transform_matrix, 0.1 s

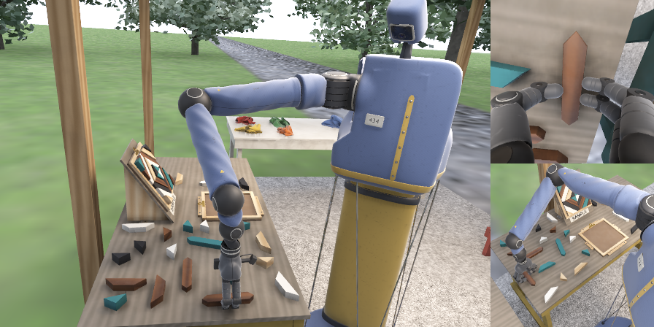R 704 -320 854, 0 0 -100, 77 64 0, 28, tips 0 -26 158, 15 24 160, -15 24 160. Base. Camera 1479 119 1659, -83 -44 -35, -49 87 6
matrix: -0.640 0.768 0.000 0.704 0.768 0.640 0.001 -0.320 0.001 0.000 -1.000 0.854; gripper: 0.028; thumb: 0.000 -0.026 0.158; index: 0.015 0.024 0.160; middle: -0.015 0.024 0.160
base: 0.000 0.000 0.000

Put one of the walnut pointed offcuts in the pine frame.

matrix: -0.640 0.768 -0.001 0.703 0.768 0.640 0.001 -0.321 0.001 0.000 -1.000 0.860; gripper: 0.011; thumb: 0.000 -0.018 0.154; index: 0.015 0.018 0.158; middle: -0.015 0.019 0.158
